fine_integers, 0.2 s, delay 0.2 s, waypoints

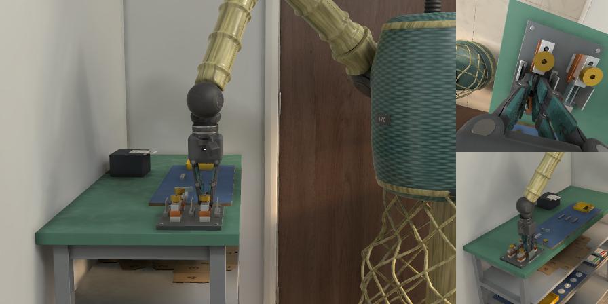R 724 25 57, -1 0 -100, 92 -39 0, 12. Camera 1219 1398 394, -37 -92 -16, -93 37 0
72445,2472,5682,-26205,-17322,111,1162

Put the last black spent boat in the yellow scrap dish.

72546,2781,6245,-26818,-17698,2017,791
